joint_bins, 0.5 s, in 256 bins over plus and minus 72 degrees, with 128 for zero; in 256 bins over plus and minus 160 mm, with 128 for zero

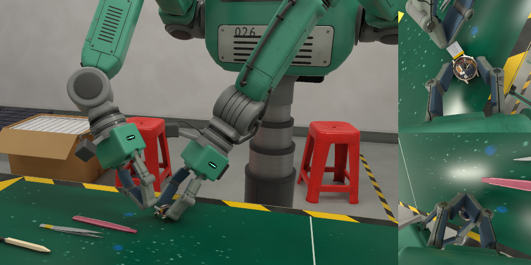R joints 119 -12 -4 87 75 -43 138, 593 -108 45, 15 56 -81, -15 -80 -58, 0. L joints 115 -16 29 92 16 15 138, 548 -89 18, 45 -46 -77, -71 -71 0, 41. Torso joints 242. Camera 1062 176 347, -88 -35 -31, -37 93 0

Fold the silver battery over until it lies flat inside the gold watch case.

127 129 130 125 114 120 104 0 128 128 128 128 128 128 128 80 128
